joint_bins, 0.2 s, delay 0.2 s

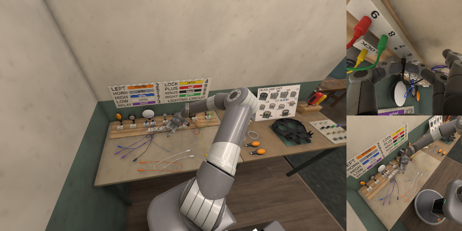R joints 59 62 44 100 -27 22 -156, 670 -152 63, 41 33 -85, -67 75 -3, 4, tips 0 -16 159, 30 94 176, 0 11 161, -30 94 176. Torso joints 869. Base. Camera 14 123 890, 64 -29 -71, -41 -91 0

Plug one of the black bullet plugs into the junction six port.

127 129 127 127 127 127 128 0 128 130 126 128 128 128 128 124 125 128 128 128 128 128 128 128
